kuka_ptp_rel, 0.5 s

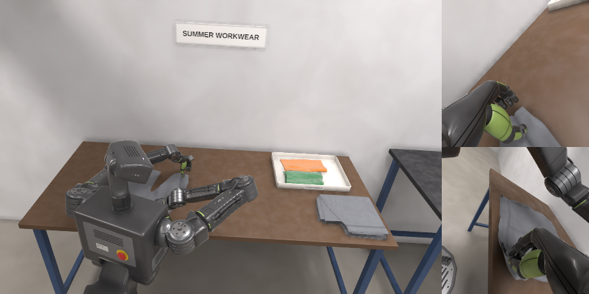R joints 103 29 -114 135 51 -34 48, 286 38 62, 3 11 -99, 20 97 11, 0, tips 16 43 123, 22 57 125, 4 56 124, -12 52 121, -28 53 110. L joints 77 15 -73 57 49 -63 43, 692 85 51, 1 -5 -100, -100 3 -1, 47, tips 15 -16 124, 21 -78 125, 4 -78 125, -12 -78 122, -28 -80 109. Torso joints 337. Base. Camera -669 -595 1154, 81 28 -52, 36 -93 5

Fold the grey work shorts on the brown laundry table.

R: GRIP(0.2)
L: PTP_REL {A1 -2.36, A2 -1.58, A3 -0.31, A4 -3.69, A5 -1.20, A6 3.23, A7 -0.80}
L: GRIP(46.4)
